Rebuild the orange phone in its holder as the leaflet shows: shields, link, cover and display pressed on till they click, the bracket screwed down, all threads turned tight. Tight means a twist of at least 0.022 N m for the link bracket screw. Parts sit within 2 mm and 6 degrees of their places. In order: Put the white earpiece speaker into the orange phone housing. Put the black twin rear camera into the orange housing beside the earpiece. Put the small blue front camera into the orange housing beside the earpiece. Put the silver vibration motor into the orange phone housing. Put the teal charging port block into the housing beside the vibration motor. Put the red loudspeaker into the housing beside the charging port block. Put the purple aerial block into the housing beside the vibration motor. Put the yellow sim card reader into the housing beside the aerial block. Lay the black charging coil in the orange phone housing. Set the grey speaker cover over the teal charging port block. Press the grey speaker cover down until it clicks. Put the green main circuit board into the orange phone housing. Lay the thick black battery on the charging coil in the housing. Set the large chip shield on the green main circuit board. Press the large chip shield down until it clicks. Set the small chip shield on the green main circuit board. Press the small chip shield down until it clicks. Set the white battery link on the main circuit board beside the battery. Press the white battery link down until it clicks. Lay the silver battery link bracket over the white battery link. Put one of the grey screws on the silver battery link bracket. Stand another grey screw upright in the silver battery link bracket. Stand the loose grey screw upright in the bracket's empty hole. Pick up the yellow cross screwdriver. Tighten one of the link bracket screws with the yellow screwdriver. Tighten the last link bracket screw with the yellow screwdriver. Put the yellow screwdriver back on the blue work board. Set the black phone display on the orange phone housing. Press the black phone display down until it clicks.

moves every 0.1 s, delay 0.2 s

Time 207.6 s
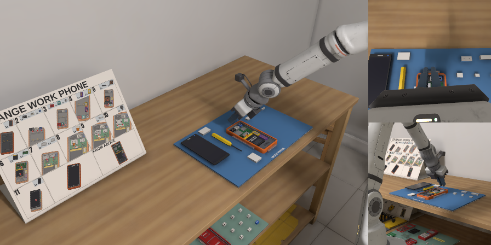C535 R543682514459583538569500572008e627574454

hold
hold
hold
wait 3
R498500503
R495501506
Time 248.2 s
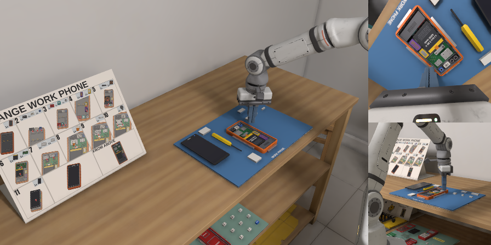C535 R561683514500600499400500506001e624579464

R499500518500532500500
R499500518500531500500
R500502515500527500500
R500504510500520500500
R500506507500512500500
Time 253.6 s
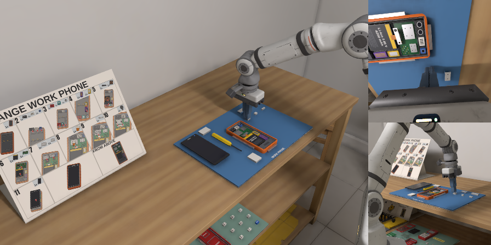C535 R560688526513598512431501572001e616586468

R500501500506499494500
R500501500503500497500
R500501500
hold
hold
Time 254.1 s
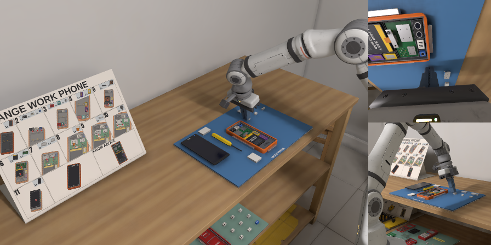C535 R560688526525594523430501572001e612588467

hold
R500500500500500500510
hold
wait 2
R501498500
R501497500
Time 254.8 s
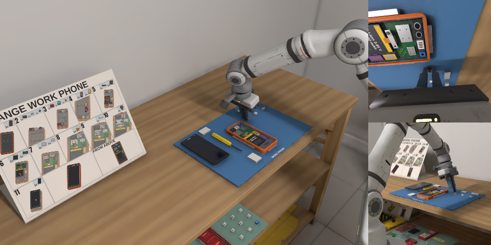C535 R560688526525594523430501572011e612588467

R500495500
R500495500
R500497500
R500499500
hold
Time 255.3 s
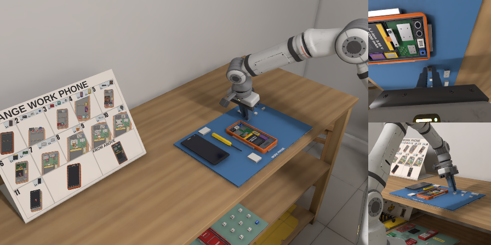C535 R560687526525594523430501572011e613587466

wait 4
R500497500
R500494500
R500492500
R500491499499501501500
R496493497496501504500
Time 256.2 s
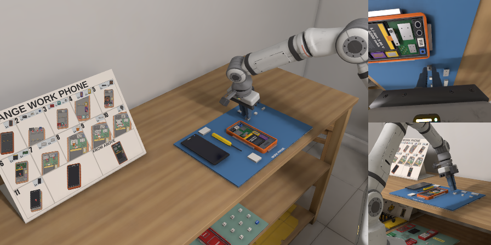C535 R560685526525594523430501572011e613587466

R491495494492502509500
R484498491487503514500
R479499488483504519500
R476500485480505523500
R475500484479505524500
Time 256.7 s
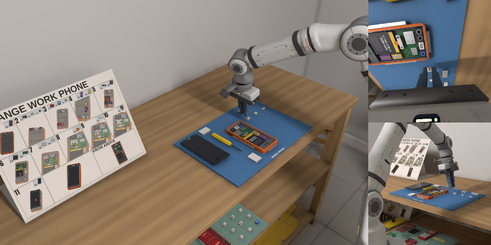C535 R555682523510599508433501574011e617585468

R475500484480505525500
R474500485481505525500
R476499485482505524500
R478500487483505522500
R485502491488503516500
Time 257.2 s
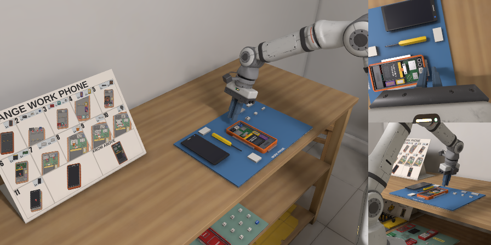C535 R543682515470593477439500579011e621585472

R491503495493502510500
R496504496496501505500
R499503498
R500501500500500501500
hold
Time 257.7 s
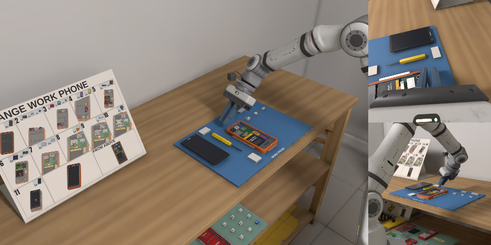C535 R535683511447577463444501583011e621588477

R500500500
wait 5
R500498500
R501497501
R506496504501500499500
R513496508502499497500
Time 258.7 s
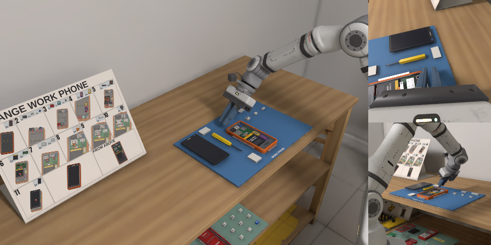C535 R535684511447576463444500583011e621588477

R526497515504498494500
R536499522505498492500
R542501526506498492500
R541502525506497492500
R531505518504498493500
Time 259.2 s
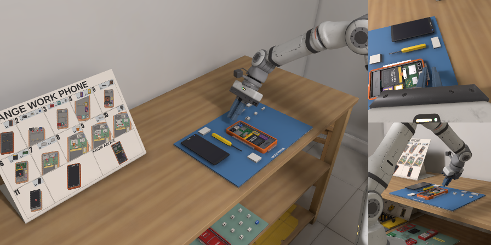C535 R548682519455583467442500581011e627585478

R518508511503499496500
R508509505502499498500
R503506502
R501503500
hold
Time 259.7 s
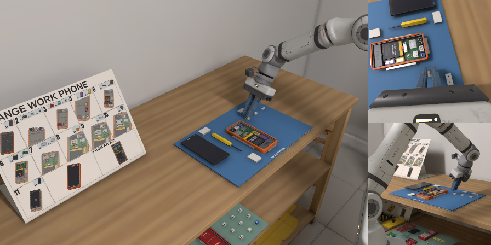C535 R559685526462588471440500580011e629585479

hold
hold
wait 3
R500502500
R500504500
R500504500
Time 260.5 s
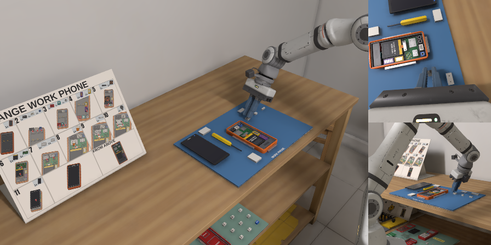C535 R559686526462588471439500580011e629585480

R500503500
hold
R500501500
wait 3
R500501500500500500497
hold
hold
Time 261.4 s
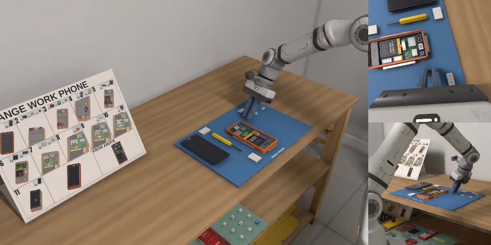C535 R559687526462588471440500580011e629586480

R500501500500500500497
hold
hold
hold
hold
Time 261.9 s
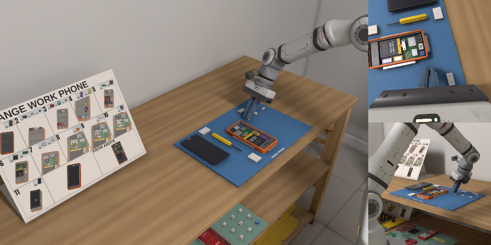C535 R559687526462588471439500580004e629586480

R500500500500500500507
R500499500
R500497500
R500496500
hold
hold
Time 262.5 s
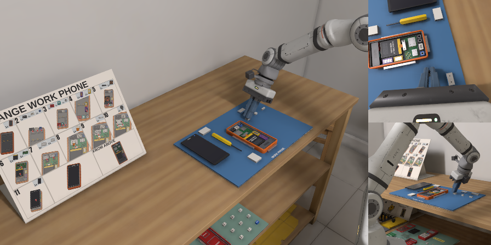C535 R559687526462588471440500580005e629585480

hold
R502499502504499494500
R504499504509497489500
R505499504511496487500
R505499504511496487500
R505498505511496488500
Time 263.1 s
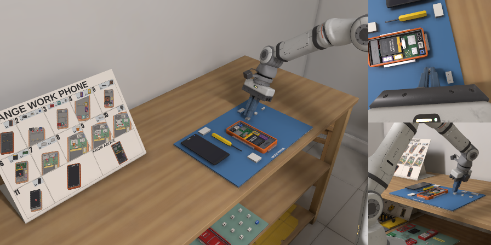C535 R560686526470592476438500578005e628585478

R505498504511496488500
R505498504511496487500
R504499504510496488500
R502501503506497493500
R501504501
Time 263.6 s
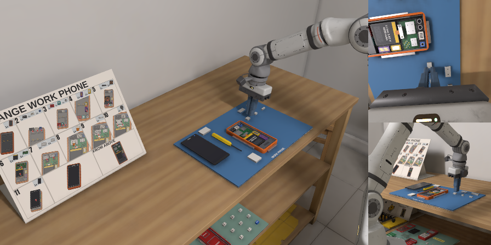C535 R563686529494600494432500574005e624584473

hold
hold
R500500500501500500500
hold
hold
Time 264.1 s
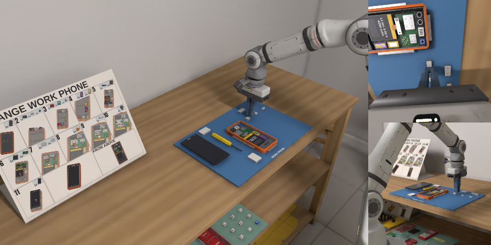C535 R564687529500600499430501572005e623584473

hold
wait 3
R499502499
R498504498
R498505497
R499503498
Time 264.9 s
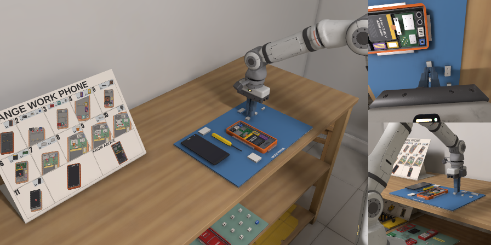C535 R563688529500600500430500572005e622584473

R499501499
hold
R499500499
hold
R500499499
